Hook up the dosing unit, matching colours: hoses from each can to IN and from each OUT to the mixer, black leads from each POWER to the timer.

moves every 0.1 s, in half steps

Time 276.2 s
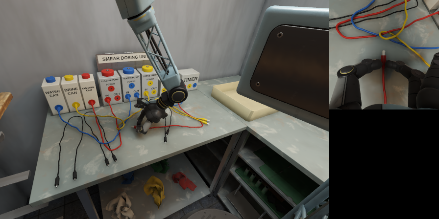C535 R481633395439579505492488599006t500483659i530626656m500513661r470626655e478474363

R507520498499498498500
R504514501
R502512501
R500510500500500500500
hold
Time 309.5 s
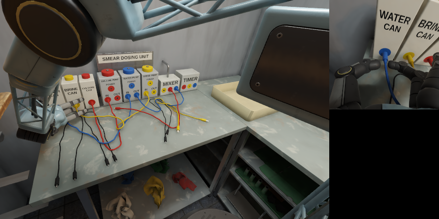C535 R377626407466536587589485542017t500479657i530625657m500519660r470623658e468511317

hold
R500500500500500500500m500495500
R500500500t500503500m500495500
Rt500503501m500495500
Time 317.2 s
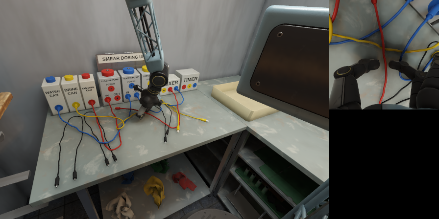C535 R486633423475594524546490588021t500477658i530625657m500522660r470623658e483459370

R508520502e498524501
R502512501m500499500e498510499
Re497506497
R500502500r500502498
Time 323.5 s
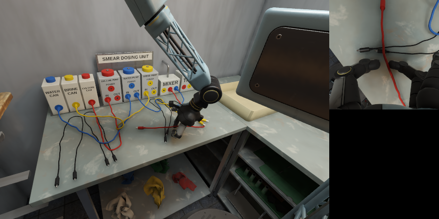C535 R526630390462591518517488598019t500478658i530625657m500520660r470622659e479477365

R461448497502500513500
R443450494505500520500
R426460497507500527500m500499499
R420478497508500529500e499498498
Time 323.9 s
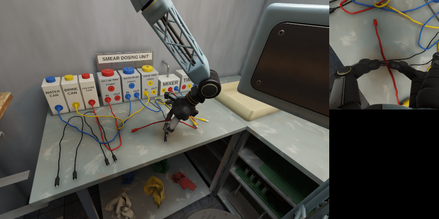C535 R513619389450584521518487597019t500478658i530625657m500520660r470622659e478469363

R421498498507500527500e499518498
R438514498505500520500e497528497
R460520501502500513500e499526502
R481516501502500507500
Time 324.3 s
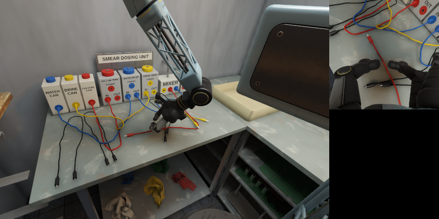C535 R499620389438575523520486597018t500478658i530625657m500520660r470622659e478473362

R492510500
R498504501
hold
hold
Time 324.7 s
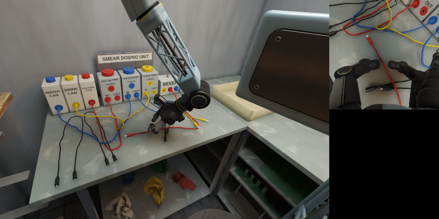C535 R498622389437574524521486597018t500478658i530625657m500520660r470622659e478474363

hold
R483498495499484496500
R464496489496468491500
R450502487496456486500e479472458
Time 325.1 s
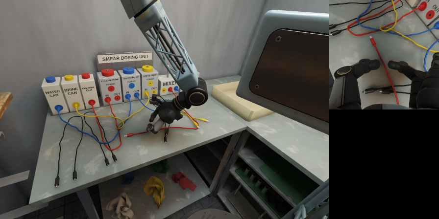C535 R494621388437576516509487599018t500478658i530625657m500520660r470622659e477472360

R446510486496452484500e477482451
R443520488499452483500e477494450
R445530488501456484500e479502452
R453536488500468487500e485518464
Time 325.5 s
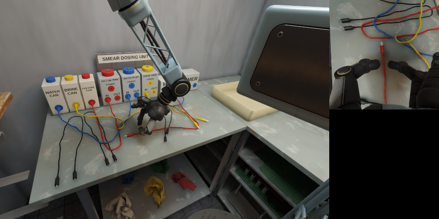C535 R482626385445583494472489595018t500478658i530625657m500520660r470622659e472470350

R467538492500480494500e490524478
R482534497e495528490
R494530498501498498500
R500524500
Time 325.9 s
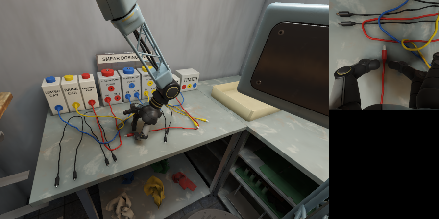C535 R478634383449585488463491592018t500478658i530625657m500520660r470622659e471476347

R500516500
R500508500
Rr500503498
R499506502r500503497
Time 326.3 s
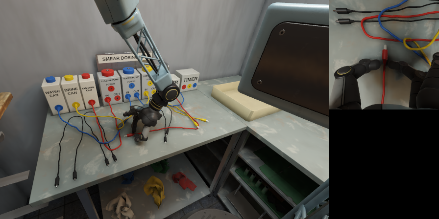C535 R478636383449585489463491593017t500479657i530625657m500520660r470623659e471478347

Rt500499502
Rr500502498
Rr500500499
R499504502r500500501
R499502502t500498503
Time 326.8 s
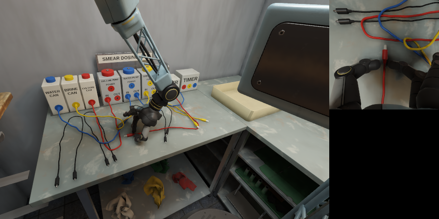C535 R478636383449585488463491593017t500479657i530625657m500520660r470625656e471477348

R498500501
Rt500498503
R496502501
R496504501
R498506501
hold
R498506499
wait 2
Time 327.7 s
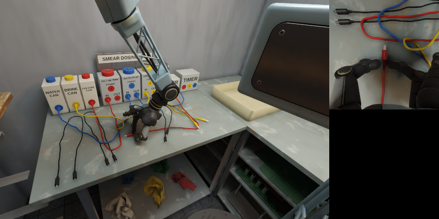C535 R477635383450586488463491593017t500479658i530625657m500520660r470625657e471477348

Rt500500501m500499500
Rt500504500m500496500
R498506501
Rm500496500
Rt500503501m500496501
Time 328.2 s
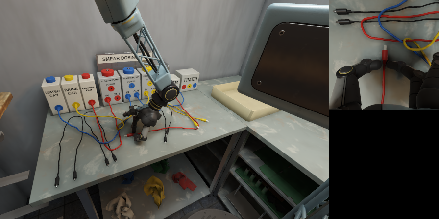C535 R477636383450585488463491593010t500482657i530625657m500515660r470625657e471477348

Rm500496501
Rt500503501m500495500
Rt500503501m500495500
Rt500503501m500495500
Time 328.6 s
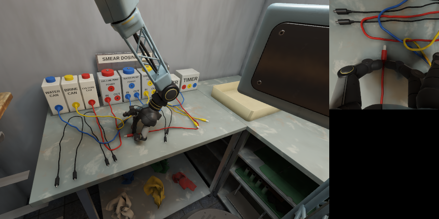C535 R477636383449585488463491593003t500485657i530625657m500511661r470625657e471477348

Rt500503501m500499500
Rt500501500i500499501m500497498r500499501
Rt500502499i500493506m500494497r500494505
Rr500493506
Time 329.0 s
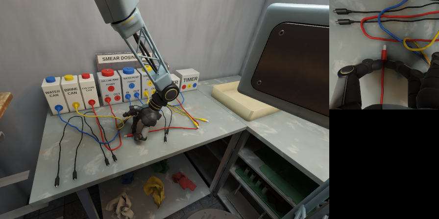C535 R477636383449585488463491593002t500485657i530621660m500510661r470623658e471477348

Ri500492506r500492506
Ri500492506r500492506
Ri500492506m500495497
Ri500492505r500492506
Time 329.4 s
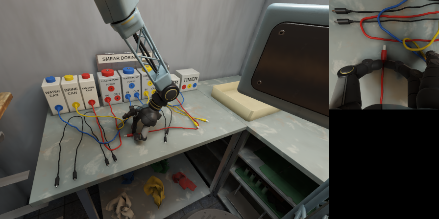C535 R477635384449585489463490593002t500484657i530612667m500510661r470620660e471477347

R500504500t500503499i500494504m500493496
R499498502t500507496m500487492
R499490504t500511494i500496503m500481487r500492506
R500476506t500513493i500493504m500479486r500492506
